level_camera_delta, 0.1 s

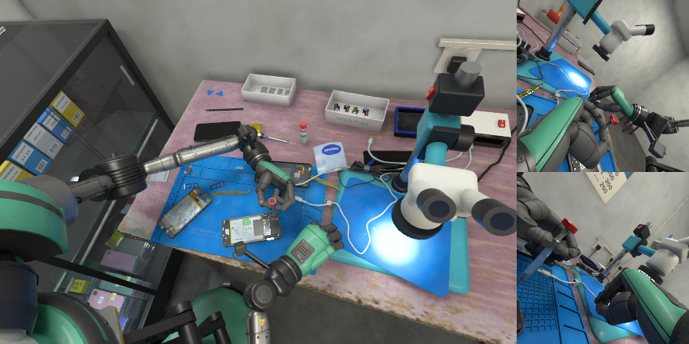R 60 646 214, 49 79 37, 56 -61 56, 0, tips 14 39 124, 22 48 125, 4 50 125, -12 51 122, -28 53 109. L -57 611 263, -20 16 -97, -98 -2 20, 0, tips 19 -37 105, 19 -54 107, 6 -46 62, -10 -43 56, -22 -42 51. Camera 694, -13 84 52, 99 15 0

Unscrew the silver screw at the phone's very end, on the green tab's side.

R500500500500500500501t501503499i500501500m500500500r500500500l500501500 L501503500499486501501t501484491i503515490m500500500r500500500l500500500
